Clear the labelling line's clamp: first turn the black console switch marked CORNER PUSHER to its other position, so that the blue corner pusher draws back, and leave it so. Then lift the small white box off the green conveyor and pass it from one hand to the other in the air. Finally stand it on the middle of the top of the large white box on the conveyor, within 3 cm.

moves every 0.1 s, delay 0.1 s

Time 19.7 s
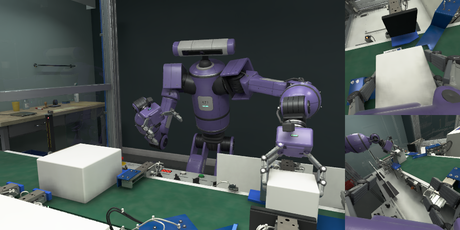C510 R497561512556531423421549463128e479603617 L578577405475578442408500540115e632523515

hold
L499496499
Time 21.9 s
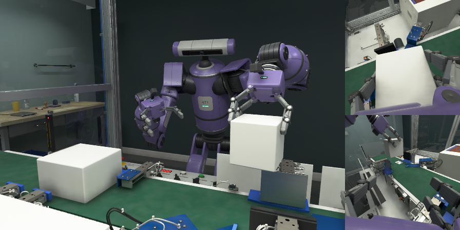C510 R495548496544530416411520460128e473595601 L552538419465579450419501558115e627508513

R497476469492503515500 L457496533502514500500
R498481477494503512500 L457496532501514500500
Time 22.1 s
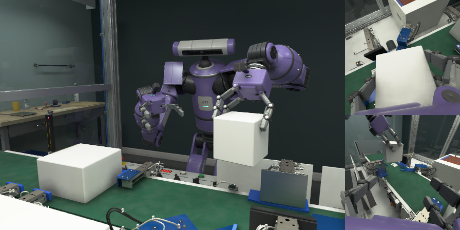C510 R495544490541530414409511461128e472593597 L545538425462580453423501564115e626509513

R499488485496502507500 L457497532500514500500e490498496
R499494493497501503500 L457497533500514501500
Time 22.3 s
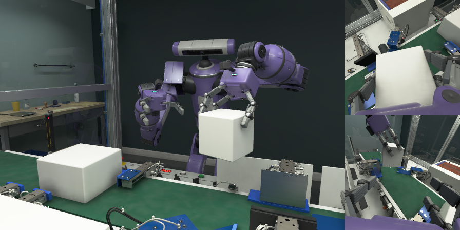C510 R494540485536530412407501462128e470589591 L533537434456580459433501574115e623508511

L458495532500514501500
L457496532500514501500
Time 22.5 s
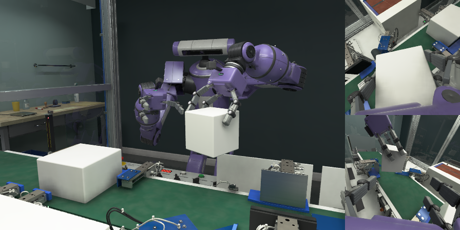C510 R494540484536529411407499462128e470588591 L526536439452579463439500579115e622508511

L457496532500513501500
L459497531500513502500
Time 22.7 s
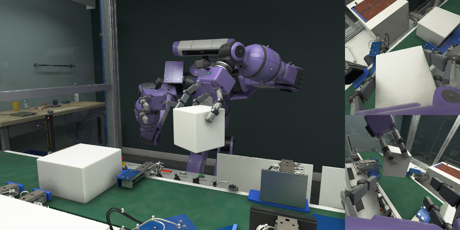C510 R494540485536529411407499463128e470589591 L514535448447579469450500586115e616509509

L463497528499512502500
L474497520499509501500
